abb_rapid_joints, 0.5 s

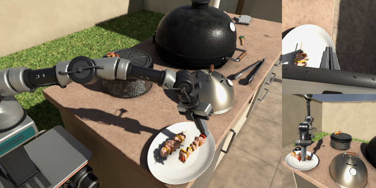R joints 41 77 -37 29 36 54 -57, 541 -639 89, 23 -38 -90, -6 -93 37, 2. Torso joints 279. Camera -66 -810 743, 60 52 -61, 65 -76 -1
MoveAbsJ [41.1,76.6,-36.9,28.7,36.1,53.9,-57.3], vmax, fine, tool0;
g_MoveTo 2.1;
Set_torso [279.2];

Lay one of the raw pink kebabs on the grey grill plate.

MoveAbsJ [33.6,66.2,-36.4,44.0,35.0,50.8,-61.1], vmax, fine, tool0;
g_MoveTo 0.2;
